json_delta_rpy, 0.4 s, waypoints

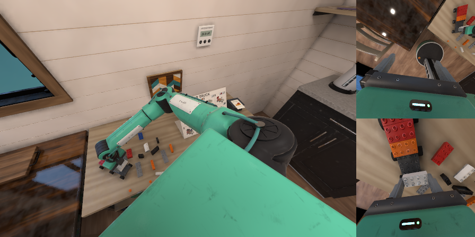R 533 -7 80, 2 -2 -100, 37 -93 3, 63. L 391 375 500, 0 0 -100, 0 -100 0, 110. Base. Head -46 49. Camera 110 -53 797, 46 -48 -75, -72 -70 0

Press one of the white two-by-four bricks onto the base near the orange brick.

{"right": {"position": {"x": 6.7, "y": 17.7, "z": -13.7}, "rotation": {"roll": 0.3, "pitch": -0.1, "yaw": 0.9}, "grip": 0.45}, "left": {"position": {"x": -0.3, "y": -0.9, "z": 0.4}, "rotation": {"roll": 0.0, "pitch": -0.1, "yaw": 0.0}}}
